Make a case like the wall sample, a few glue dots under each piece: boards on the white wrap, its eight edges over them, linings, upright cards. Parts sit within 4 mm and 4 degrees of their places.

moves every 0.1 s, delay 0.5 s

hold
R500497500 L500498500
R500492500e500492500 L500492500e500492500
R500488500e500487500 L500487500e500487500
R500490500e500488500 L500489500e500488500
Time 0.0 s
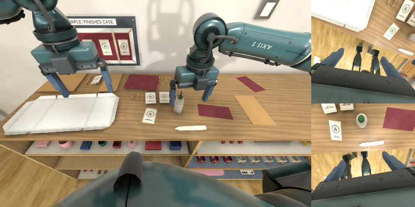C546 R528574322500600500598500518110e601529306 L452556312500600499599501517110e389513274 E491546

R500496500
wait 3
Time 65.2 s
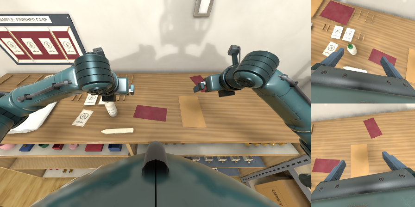C548 R554578339503578562599489509110e611574278 L462576331486578561599511509110e399560295 E500548

R499504501498500500460 L494500500e491493496
R498509503495501501500 L486501500499501499500e480486489
R496517506491502501500 L474502499498501498500e466480478
R494524508487503502500e491500510 L464503498498501498500e458482467
R494528509485504502500e492496512 L456504498497502497500e457486455
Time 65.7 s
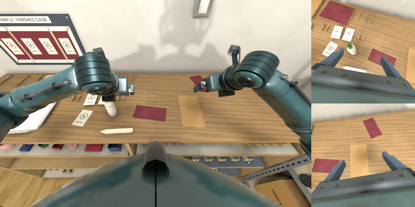C548 R554578339503578562599489509110e611574278 L462576331486578561599510509110e399560295 E500548

R494530509484504502500e489498512 L453504497496502497500e458488448
R493530510484503502500e489497513 L451504497497502497500e464490444
R493529510484503503500e487497514 L452504498497502498500
R493530510484504503500e484501514 L451505498497502498500
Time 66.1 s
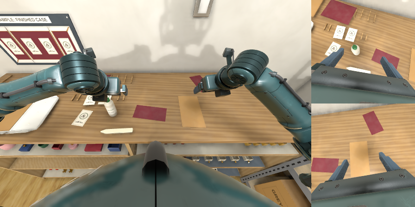C548 R553584341503584554599491508087e609575279 L454577330488580559599509508110e391554290 E500548

R493529510484504502500 L452504498497502497500
R494528509485504502500 L455503497497502497500
R494525508486503502500 L459503497497501498500
R496518506490502501500 L470503498498501499500
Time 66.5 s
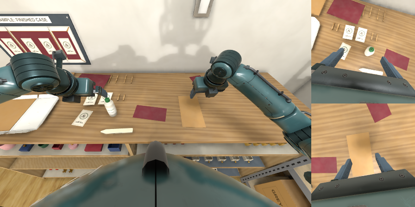C548 R551597345503595532600496504070e605574285 L434579329493583556600505504110e374549268 E500548

R497511504494501501500 L482502499
R499505502 L491501500499500500500
hold
R500500500500500500500
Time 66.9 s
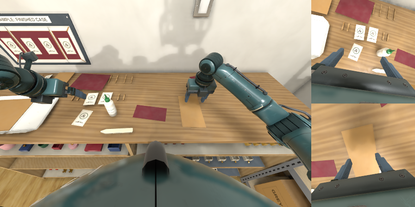C548 R548609349501600509600499498070e597575290 L414581328498586552600501501110e366541245 E500548

hold
hold
R500506499
R501512498
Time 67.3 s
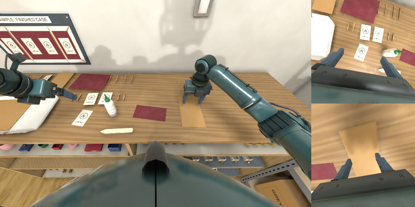C548 R546614350500600500600500497070e592575293 L407581328500587550600500501110e365537238 E500548

R501518498
R501520498500499499500
R500518499
R500513499
R500507500
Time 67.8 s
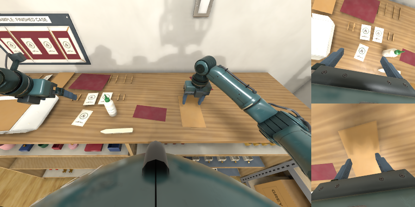C548 R546615350500600500600500497070e592576293 L407581328499587550600500501110e365537238 E500548

hold
R499506497
R497505492
R493506483
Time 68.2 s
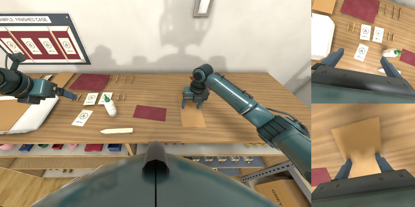C548 R547623349501600500600499498070e592579291 L407581328499587550600500501110e365537239 E500548

R491506477
R489506472
R488506469499499500500
R488506468
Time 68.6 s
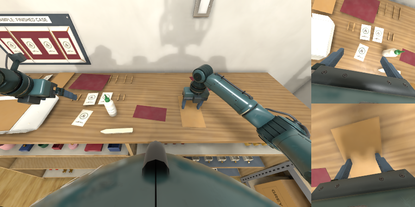C548 R547623349501600501600499498070e592579291 L407581328499587550600500501110e365537238 E500548

R488506467e506506489
R488506468e508500493
R488506468498499500500e508499494
R488506467e506501495 L500500500
